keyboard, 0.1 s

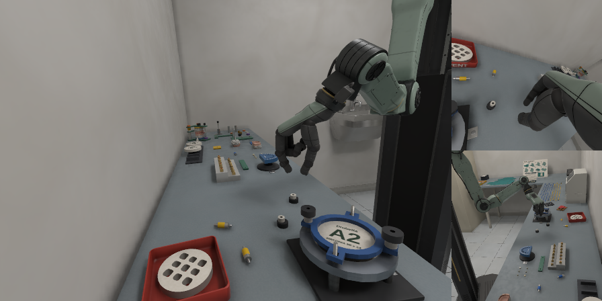R 162 190 508, 0 100 -1, -81 1 59, 9, tips 20 36 149, 21 76 150, 8 53 89, -13 48 79. Camera 317, -2 25 97, 100 8 0

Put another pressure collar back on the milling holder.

> d3 f16 w14 e1 z2
